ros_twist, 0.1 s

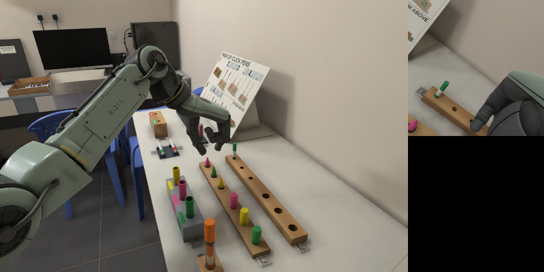R 405 547 129, 7 2 -100, 92 39 7, 10, tips 20 35 149, 21 77 150, 8 52 87, -13 48 80. Camera 435 -18 450, -7 89 -45, 100 7 -2

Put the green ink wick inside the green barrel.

twist: {linear: {x: 0.115, y: 0.184, z: -0.027}, angular: {x: 0.00, y: 0.00, z: 0.00}}
gripper: {position: 0.010}
thumb: {thumb_x: 0.000, thumb_y: 0.000, thumb_z: 0.000}
index: {index_x: 0.000, index_y: 0.000, index_z: 0.000}
middle: {middle_x: 0.008, middle_y: 0.001, middle_z: 0.010}
ring: {ring_x: 0.000, ring_y: 0.000, ring_z: 0.000}
